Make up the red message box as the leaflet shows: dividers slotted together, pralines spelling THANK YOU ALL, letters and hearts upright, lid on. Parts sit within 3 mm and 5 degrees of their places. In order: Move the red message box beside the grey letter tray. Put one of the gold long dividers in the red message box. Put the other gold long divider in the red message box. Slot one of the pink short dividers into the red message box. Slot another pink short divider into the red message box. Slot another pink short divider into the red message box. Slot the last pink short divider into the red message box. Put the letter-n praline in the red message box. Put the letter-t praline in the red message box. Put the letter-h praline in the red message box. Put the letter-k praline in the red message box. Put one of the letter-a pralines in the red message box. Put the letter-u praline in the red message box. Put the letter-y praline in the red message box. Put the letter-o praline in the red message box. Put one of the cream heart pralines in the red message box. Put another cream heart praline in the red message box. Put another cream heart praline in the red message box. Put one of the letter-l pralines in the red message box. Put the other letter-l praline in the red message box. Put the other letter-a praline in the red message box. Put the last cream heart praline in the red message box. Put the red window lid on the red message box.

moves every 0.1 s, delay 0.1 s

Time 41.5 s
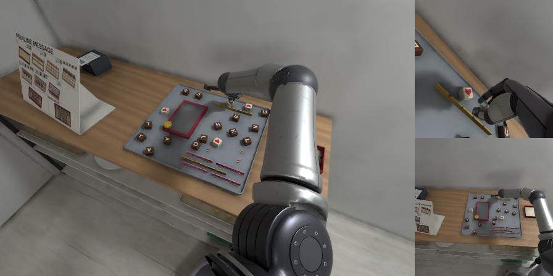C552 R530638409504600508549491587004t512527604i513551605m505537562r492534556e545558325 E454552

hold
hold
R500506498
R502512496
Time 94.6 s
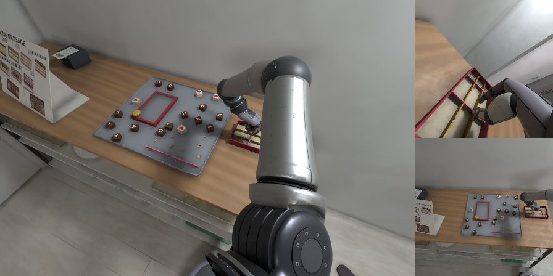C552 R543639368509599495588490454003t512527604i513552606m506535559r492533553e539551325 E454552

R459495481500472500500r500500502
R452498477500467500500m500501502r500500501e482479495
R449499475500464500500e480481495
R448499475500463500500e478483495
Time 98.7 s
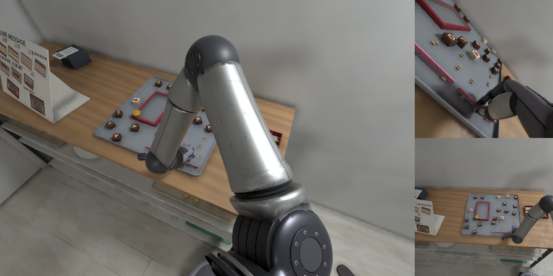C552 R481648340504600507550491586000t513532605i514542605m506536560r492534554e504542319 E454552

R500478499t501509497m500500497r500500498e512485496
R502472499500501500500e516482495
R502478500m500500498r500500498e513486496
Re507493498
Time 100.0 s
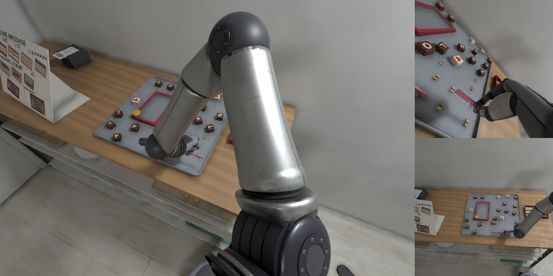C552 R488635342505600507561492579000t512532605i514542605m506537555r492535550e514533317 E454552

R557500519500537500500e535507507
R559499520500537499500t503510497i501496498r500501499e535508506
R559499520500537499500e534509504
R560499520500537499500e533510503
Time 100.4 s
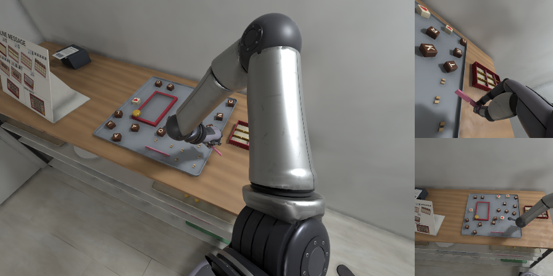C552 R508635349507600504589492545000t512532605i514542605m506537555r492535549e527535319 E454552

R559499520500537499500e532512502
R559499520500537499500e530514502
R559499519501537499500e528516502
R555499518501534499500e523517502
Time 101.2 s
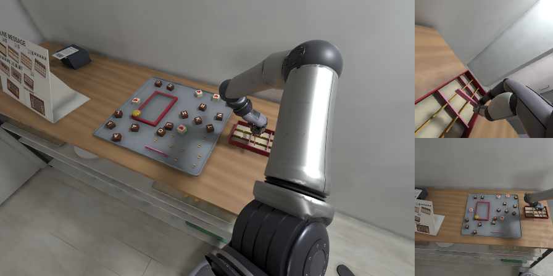C552 R548636363507600497592492462000t513532605i514542605m506537555r492536549e546545321 E454552

R512512503500508499500
R506507501
R503504500501502500500
hold
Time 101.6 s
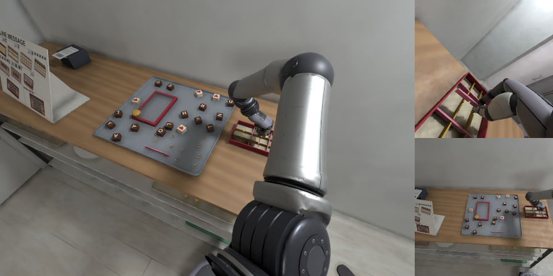C552 R553641364508600495587491451000t513532605i514542605m506537555r492536549e546551323 E454552

hold
hold
Rr500499499
Rt501507498i500497499
hold
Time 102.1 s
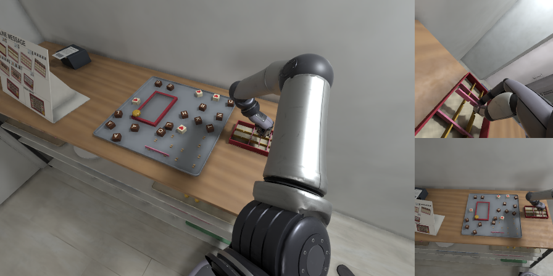C552 R554641365508600496586491450000t513532605i514542605m506537555r492535548e546551323 E454552

Rr500499500
hold
hold
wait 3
R500499499502501501500
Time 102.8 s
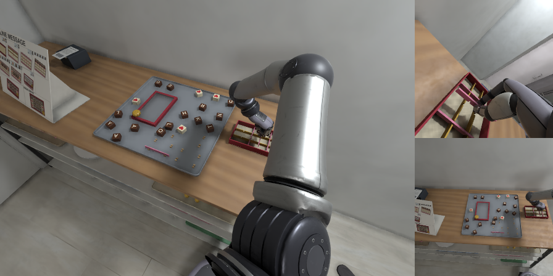C552 R554641365508600496586491450000t513532605i514543605m506537555r492534548e546551323 E454552

R502501499506503504500
R502502499507504505500
R501503498505503504500
R500503498
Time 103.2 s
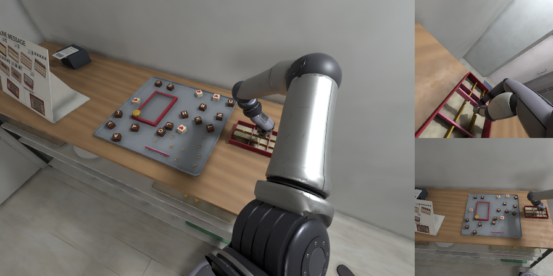C552 R554642365503600502585498447000t513532605i514543605m506537555r492534548e549550322 E454552

R499503498
R499503498
R499503498
R499504499499500500500
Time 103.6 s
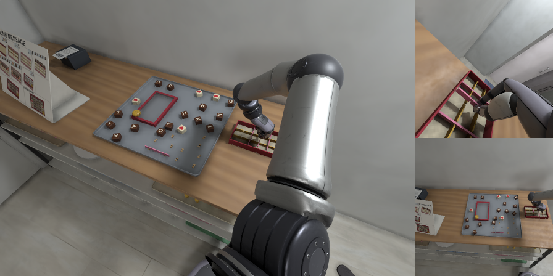C552 R554643364503600503584499446000t513532605i514543605m506537555r492534548e550551322 E454552

R500505500497500501500
R500506500497500502500
R500506500
R499506499e502508502
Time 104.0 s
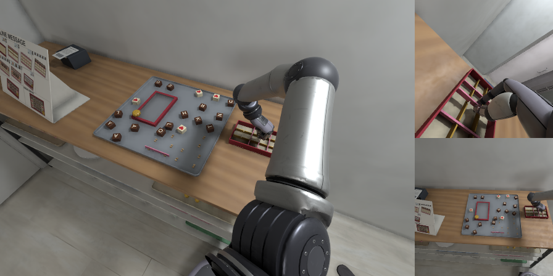C552 R554646364501600500584499446000t513532605i514543605m506537555r492534548e549553322 E454552

R499505499500500500500
R500506499
R500505499
R500505499
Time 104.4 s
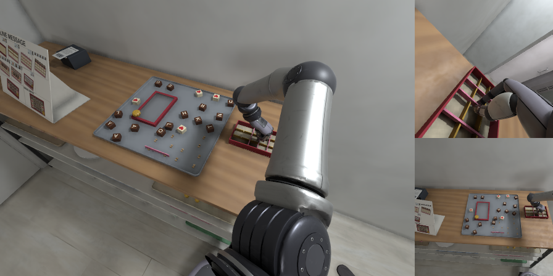C552 R554648365501600500584499446000t513532605i514543605m506537555r492534548e549555323 E454552

R499503499
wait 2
Rt501506498i501497499r500499500
R500499500t500502500i500499500
Rt500499500i500501500r500501500
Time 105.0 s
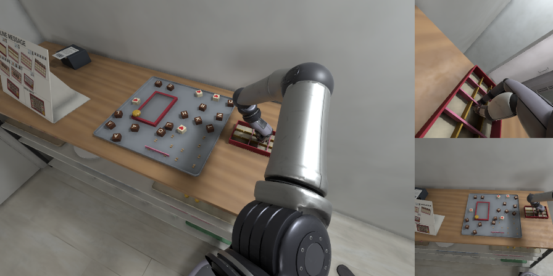C552 R554649365501600500584499446000t513532605i514543605m506537555r492534548e549556323 E454552

R500498499t500498500i499502501r500501500
R499494499t500497500i499503501
R499488499t500496500i499505501
R498479499t500496500i499507500m500499503r500499503
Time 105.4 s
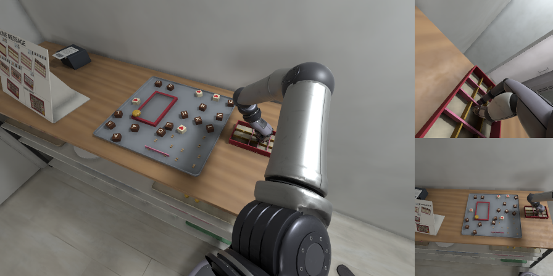C552 R554648364501600500584499446000t512529605i514546606m506537555r492534548e549554323 E454552

R496472498500498500500t500499499i499505499m500500505r500499505e505484494
R489472498499495499500m500500505r500500506e501483494
R479479496499490499500t500501500i500503499m500500504e496485496
R464488495499484499500
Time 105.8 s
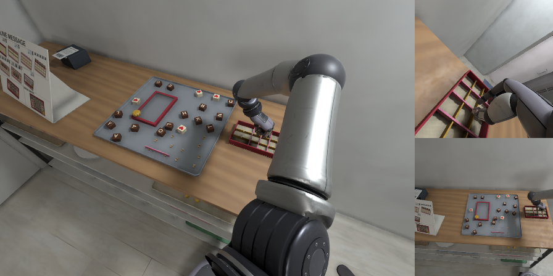C552 R552640364501600500586499448003t512527604i513549606m506537559r492533552e550550321 E454552

R451494493500478499500i500501500r500500501
R442498492500474499500m499500501r500500501
R438499491500472499500e466490505
R437500490499471499500e465493504
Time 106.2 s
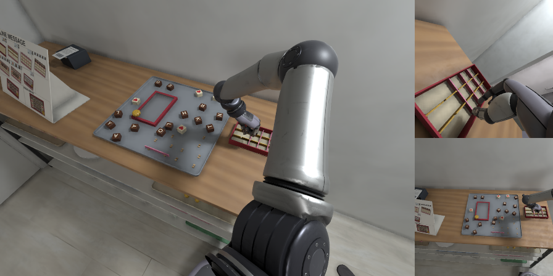C552 R537637362503600500596497471004t512528605i513551605m506537562r492534555e542544322 E454552

R436500491500471499500e463494503
R436499491500471499500e460495501
R436499490500471499500e459495499
R436499490500470499500e459497497
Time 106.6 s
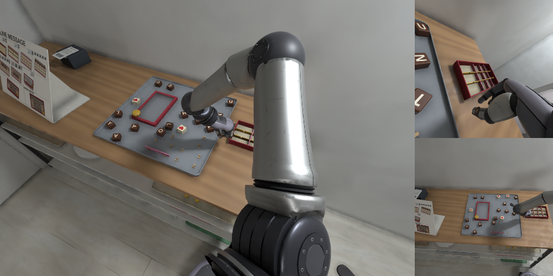C552 R514637360505600501600495507004t512528605i513551605m505537562r492534555e529542323 E454552

R436499490500470499500e460498496
R437500490500471499500e461500494
R437500490501471500500e463501493
R437499490501471500500
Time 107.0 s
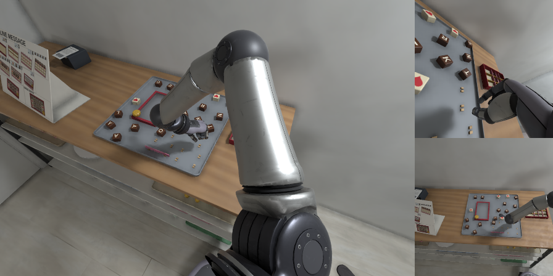C552 R491637356506600502590494543004t512528605i513551605m505537562r492534555e513541322 E454552

R437498491501471500500
R442499491501473499500
R449500492501476499500
R460505493501481500500
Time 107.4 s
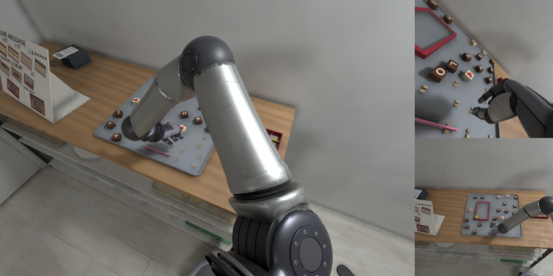C552 R466637353506600506566492575004t512528605i513551605m505537562r492534555e497542317 E454552

R470510495500486500500e484511497
R480512496500490501500e489512500
R487511497500494501500
R493507498
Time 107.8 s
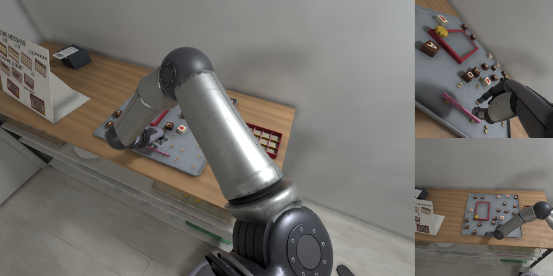C552 R456641352505600507552492585004t512528605i513551605m505537562r492534555e492546316 E454552

R496503498501498500500
R498500499501499500500
hold
hold
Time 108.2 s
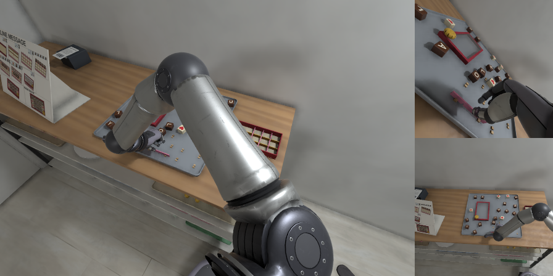C552 R454643352504600507550491586004t512528605i513551605m505537562r492534555e491547316 E454552

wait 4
R500508499
R499515499
R499516498
R499511499
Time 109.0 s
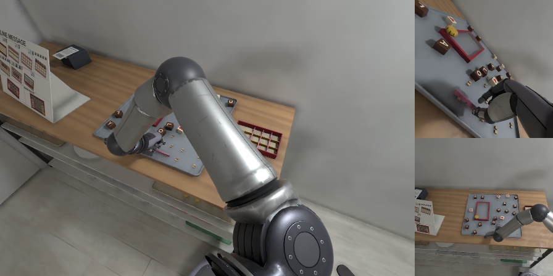C552 R454647352504600507550491586004t512528605i513551605m505537562r492534555e490550316 E454552

R500506499
hold
hold
hold
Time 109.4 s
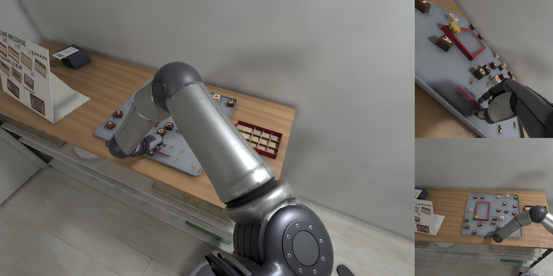C552 R454649352504600507550491586004t512528605i513551605m505537562r492534555e489551316 E454552

Rt500505500i500496500
R500500498t500506500i500495500
Rt500506500i500495500
Rt500506500i501494500
Rt500503499i500497499
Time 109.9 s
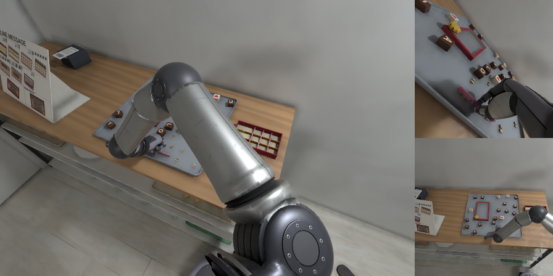C552 R454649352504600507550491586000t512533605i513547606m505537562r492534555e489551316 E454552

Rt501507497i501493497m500500498r500500499
R500498499m501500497r500500497
R500497499t501508498i501492498
R500492499i501493498m500500497
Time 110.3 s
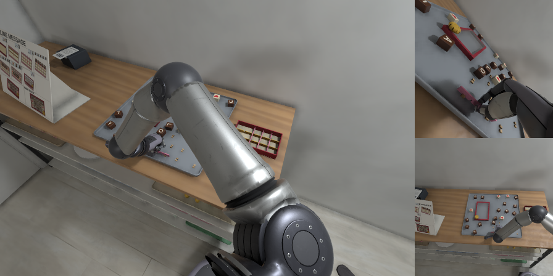C552 R454649352504600507550491586000t513534604i514545605m505537560r492534553e489551316 E454552

R500487499r500500498
R501478500m500500497r500500498e510487501
R503473500500501500500
R502478500t501507497m500500498r500501498
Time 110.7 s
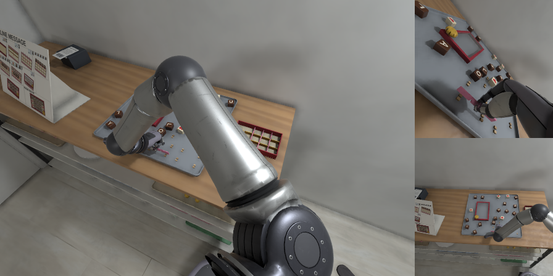C552 R454643352504600507550491586000t512535605i514545606m505537557r492534551e490548316 E454552

R501488499
hold
hold
hold
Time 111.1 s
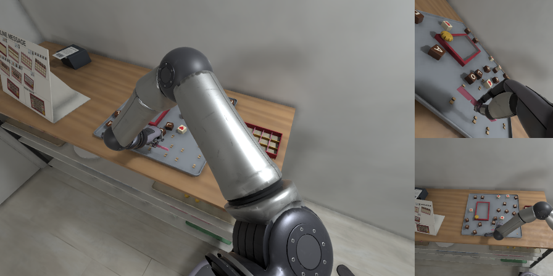C552 R454639352504600507551491586000t512534604i514545606m505537556r492535549e493545316 E454552

R510491501500505500500
R521484504500511500500
R539484509500521500500
R552491512500528500500e526495510
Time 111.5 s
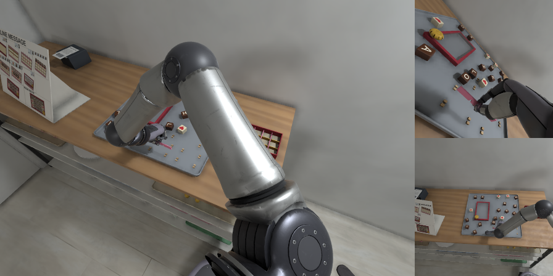C552 R461635354505600507561492579000t512534604i514545606m505537556r492535549e497542316 E454552

R562497515500534499500e531500513
R566499516500536499500e533504514
R568500516500537499500e535504512
R569499516500537500500e536505511
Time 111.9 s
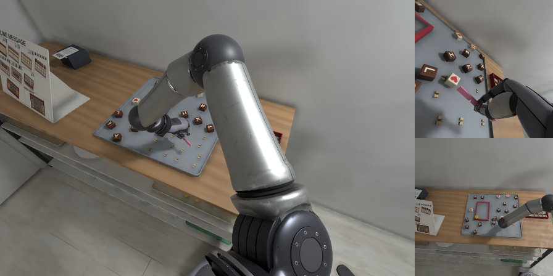C552 R482635359507600504586492551000t512534604i514545606m505537556r492535549e506542320 E454552

R569499516500537500500e537507510
R568499516500537499500e537510509
R568499516500537499500e536512508
R567499516500537499500e535514506
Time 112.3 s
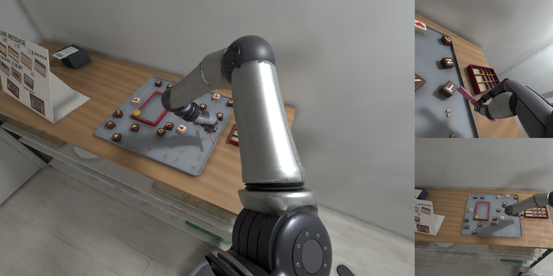C552 R507635365508600500599492506000t512534604i514545606m505537556r492535549e519544324 E454552

R563499514500534499500e531515505
R556501512501530499500
R544507510501524499500
R532514507500518500500
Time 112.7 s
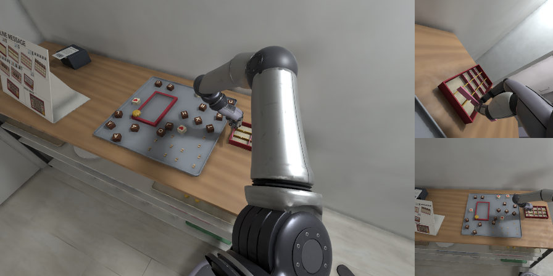C552 R529635370508600497593491465000t512534604i514545606m505537556r492535549e531549326 E454552

R521515504500511500500
R514512503500507500500
R508507501501504499500
R504504500
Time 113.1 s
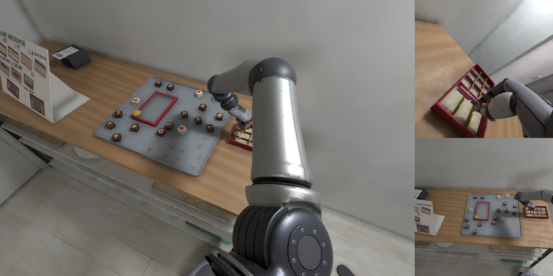C552 R537640372507600495587491452000t512534604i514545606m505537556r492535549e533555327 E454552

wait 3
Rm500500499r500499499
hold
hold
Rr500499500
hold
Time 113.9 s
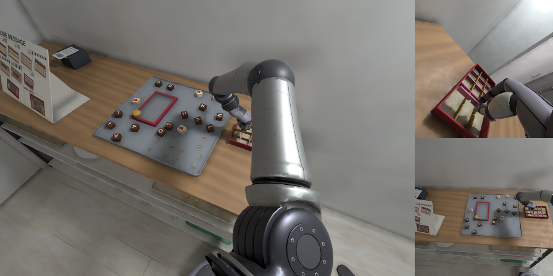C552 R537641372508600496587491451000t512534604i514545606m505537555r492533549e533556327 E454552

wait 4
R500500499500501500500
R499501500502502498500
R499503500502502497500
R499503500
R499503499
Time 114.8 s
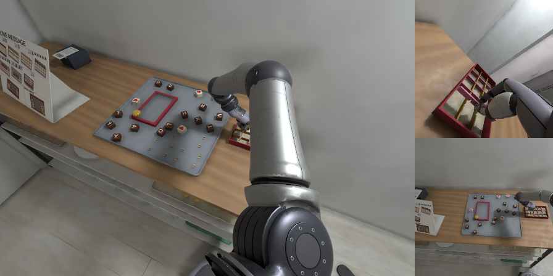C552 R537642372510599497585490449000t512534604i514545606m505537555r492533549e532557328 E454552

R499503498
R499503497
R500503498
R500504499499500501500
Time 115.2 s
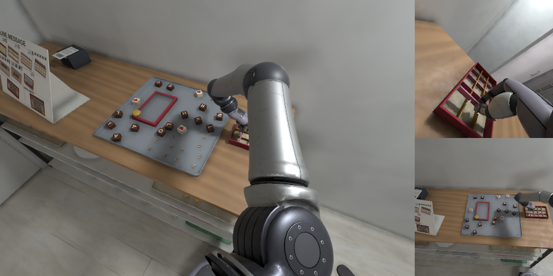C552 R537644372511599497585489449000t512534604i514545606m505537555r492533549e531558328 E454552

R500505500498500501500
R500505500497500502500
R500506499498500501500
R500505499
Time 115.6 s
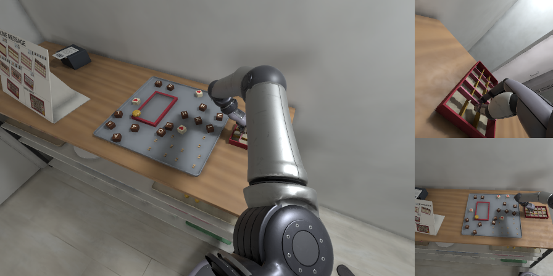C552 R537646372509599495585489449000t512534604i514545606m505537555r492533549e530560328 E454552

R500506499
R500506499
R500506499
R500505499
